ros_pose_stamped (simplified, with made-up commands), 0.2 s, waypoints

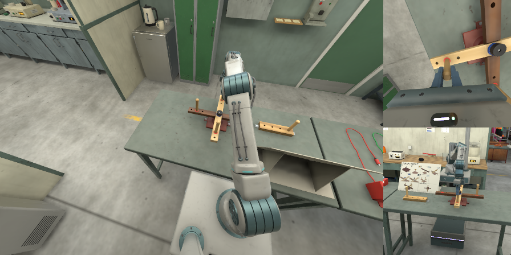R 731 141 153, 1 0 -100, -98 19 -1, 17. Base. Camera -7 169 728, 55 15 -82, 27 -96 0
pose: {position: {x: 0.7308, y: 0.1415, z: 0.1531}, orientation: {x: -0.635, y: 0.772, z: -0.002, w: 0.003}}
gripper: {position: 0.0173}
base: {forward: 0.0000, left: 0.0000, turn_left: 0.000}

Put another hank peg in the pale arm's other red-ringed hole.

pose: {position: {x: 0.7288, y: 0.1411, z: 0.1610}, orientation: {x: -0.635, y: 0.772, z: -0.006, w: 0.011}}
gripper: {position: 0.0004}
